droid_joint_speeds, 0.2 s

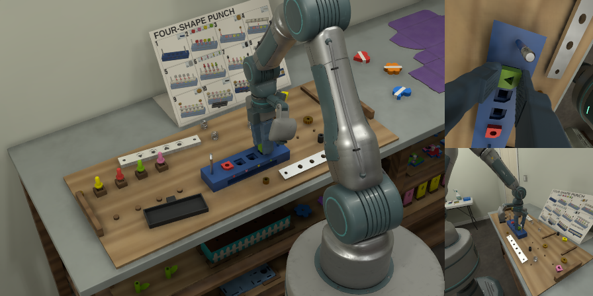R joints 18 29 115 -1 43 -97, 466 -143 65, -12 2 -99, -98 17 12, 25. Torso joints 191. Base. Camera -482 761 1174, 60 -47 -65, -64 -77 -4

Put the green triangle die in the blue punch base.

[0.08, 0.15, -0.21, 0.24, 0.34, -0.27, 1.00, 0.000, 0.000, 0.000, 0.00]
